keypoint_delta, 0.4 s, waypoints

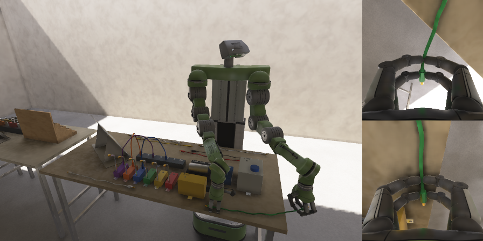R 147 828 813, -6 100 1, -25 0 -97, 2, tips 18 -10 131, 18 8 131, -18 15 131, -18 -14 130. L 554 804 762, 6 100 2, -31 0 95, 0, tips 18 9 130, 18 -7 130, -18 -13 130, -18 12 129. Base. Camera 827, -1 38 93, 100 3 0

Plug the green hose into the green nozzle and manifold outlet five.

R500497501498500496501500505t500518485i500472476m500470478r500529479 L500495499498499505501499497t500482486i500527477m500527480r500474480 B500500500
